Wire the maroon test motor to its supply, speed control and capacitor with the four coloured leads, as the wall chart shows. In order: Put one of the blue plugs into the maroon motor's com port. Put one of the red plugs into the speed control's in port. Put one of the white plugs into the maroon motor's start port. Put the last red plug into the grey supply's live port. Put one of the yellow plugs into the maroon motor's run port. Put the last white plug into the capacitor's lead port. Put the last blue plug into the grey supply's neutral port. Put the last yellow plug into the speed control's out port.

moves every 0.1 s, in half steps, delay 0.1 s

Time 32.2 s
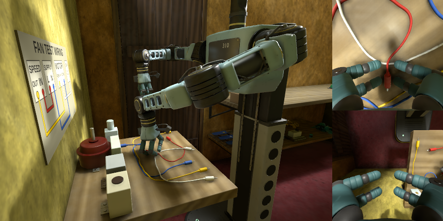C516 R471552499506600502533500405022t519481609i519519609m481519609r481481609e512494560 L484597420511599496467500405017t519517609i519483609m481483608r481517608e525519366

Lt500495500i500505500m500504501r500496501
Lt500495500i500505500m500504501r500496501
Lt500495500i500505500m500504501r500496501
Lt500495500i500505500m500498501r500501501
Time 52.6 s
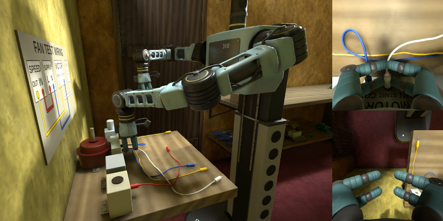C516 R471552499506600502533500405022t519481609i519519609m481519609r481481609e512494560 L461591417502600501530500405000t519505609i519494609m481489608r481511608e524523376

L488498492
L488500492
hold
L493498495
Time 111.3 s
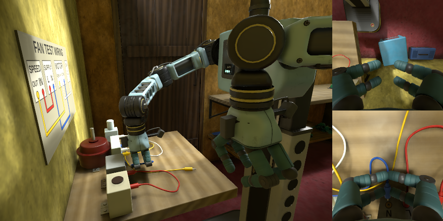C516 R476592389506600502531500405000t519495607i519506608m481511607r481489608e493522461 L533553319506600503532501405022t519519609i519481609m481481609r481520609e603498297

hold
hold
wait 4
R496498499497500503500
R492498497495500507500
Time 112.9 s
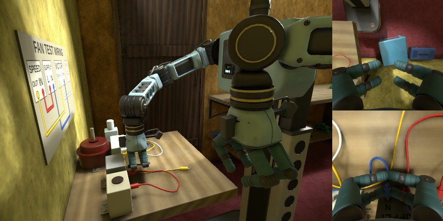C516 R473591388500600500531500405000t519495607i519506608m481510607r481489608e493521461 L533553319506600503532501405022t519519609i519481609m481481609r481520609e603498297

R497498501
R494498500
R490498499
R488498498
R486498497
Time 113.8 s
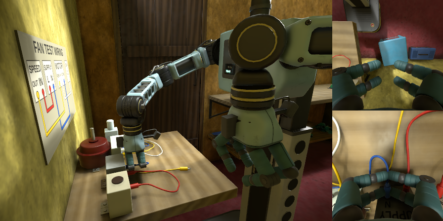C516 R471591387500600500531500405000t519495607i519506608m481510607r481489608e494521458 L533552319506600503532501405022t519519609i519481609m481481609r481520609e603498296

hold
hold
hold
hold
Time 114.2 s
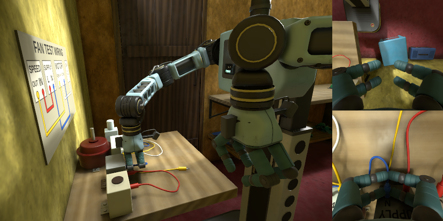C516 R471591387500600500531500405000t519495607i519506608m481510607r481489608e494521458 L533552319506600503532501405022t519519609i519481609m481481609r481520609e603498296

hold
R497498501
R503498503
hold
hold
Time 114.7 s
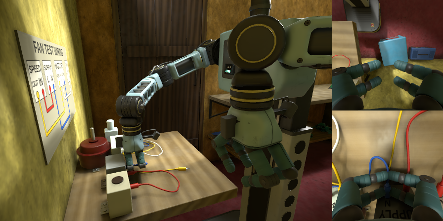C516 R471591387500600500531500405000t519495607i519506608m481510607r481489608e494521459 L533553319506600503532501405022t519519609i519481609m481481609r481520609e603498296

hold
hold
Rt500508493i500486486m500485488r500516487
Rt500500497i500495493m500493494r500508494
Rt500490501i500508499m500504500r500497500
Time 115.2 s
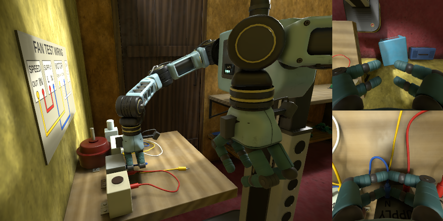C516 R471591387500600500531500405000t519495607i519506608m481510608r481489608e494521459 L533553319506600503532501405022t519519609i519481609m481481609r481520609e603498296

Rt500487502i500513501m500508501r500492501
Rt500488502i500513502m500509501r500492501
Rt500494501i500508502
Rm500504501r500498500
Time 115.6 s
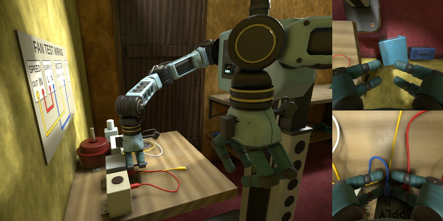C516 R471591387500600500531500405019t519482609i519517609m481518608r481482609e494521459 L533553319506600503532501405022t519519609i519481609m481481609r481520609e603498296

hold
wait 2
R504494501
R506482502
R514464507m500502502
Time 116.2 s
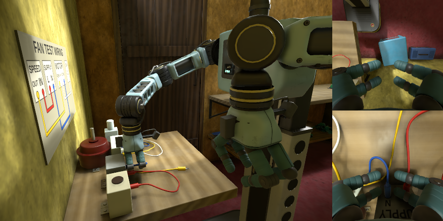C516 R471591387500600499531499405022t519481609i519519609m481519609r481481609e493521459 L533553319506600503532501405022t519519609i519481609m481481609r481520609e603498297

R525444513m500500501
R531434532m500499500 L500500506500508500500
R529432561501500498500 L499504515500520500500
R523440593 L496510524500544500500
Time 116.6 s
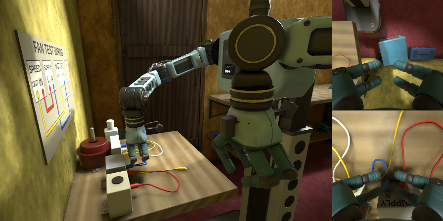C516 R474583388500600499531499405022t519481609i519519609m481520610r481481609e492518463 L533553319506600503532501405022t519519609i519481609m481481609r481520609e603498296

R513448615501500496500 L491518539500572500500
R506454627 L487524550498594499500
R503458630504500495500 L483528555498606499500
R503458630 L480530557499610497500
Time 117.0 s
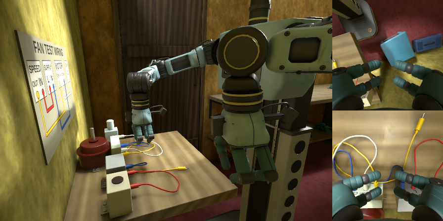C516 R477574405500600499531499405022t519481609i519519609m481520609r481481609e489515481 L531555324507600500497501400022t519519609i519481609m481481609r481520609e599500296

R503460630504498495500e522470612 L478530558501612498500
R503458630e532464615 L475530559500614500500
R503458630 L472530562500614500500
R503458630501498496500 L471530564497612501500
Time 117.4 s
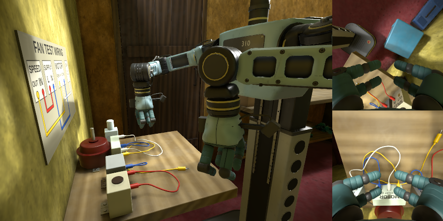C516 R477566429502600500532499405022t519481609i519519609m481520609r481481609e495509506 L527561335506600495431501428022t519519609i519481609m481481609r481520609e587506297

R503460630502498494500 L468530567497612501500e431522516
R503460630 L467528569497612501500
R503460630504500495500 L467528571497612501500
R503460626 L466528573499612502500
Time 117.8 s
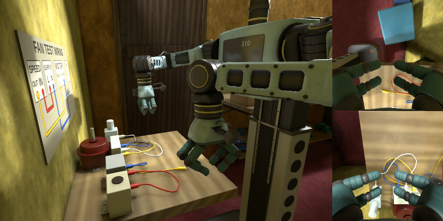C516 R478560451504600500533499406022t519481609i519519609m481520609r481481609e506503523 L521567346501600491401500486022t519519609i519481609m481481609r481520609e576510300

R503462618503500497500 L467530577499612502500
R504468599 L468530580499612502500
R502476573 L469530582499612502500
R502486543 L470530585499612502500
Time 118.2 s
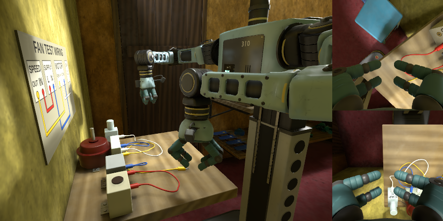C516 R478554470505600501533499406022t519481609i519519609m481520609r481481609e518499534 L515572359495599491413500549022t519519609i519481609m481481609r481520609e564514305

R502492520 L472530586499612502500e440510538
R502496507 L475534589499610504500e441510543
R501498503501500498500 L475540595501604504500e440512549
L480550595501588503500e443520554
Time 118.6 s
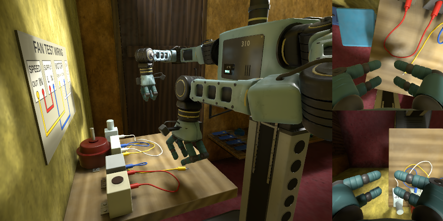C516 R478552473506600502533500406022t519481609i519519609m481520609r481481609e519498535 L510577374490599495461501592022t519519609i519481609m481481609r481520609e554516313

L482556587501562503500
L486554569501536503500
L491542550
R505498498 L496528530
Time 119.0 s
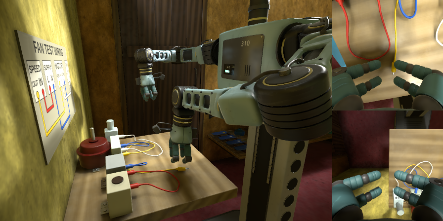C516 R478552474507600502533499406022t519481609i519519609m481520609r481481609e519498535 L507586387488599499494501600022t519519609i519481609m481481609r481520609e547519320

hold
L501506503502500501500
hold
L503500499
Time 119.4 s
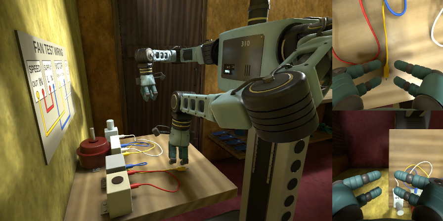C516 R478552474507600502533499406022t519481609i519519609m481520609r481481609e519498535 L506589391487599500496500600022t519519609i519481609m481481609r481520609e546521323

hold
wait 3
R503498497 L501500496
hold
hold
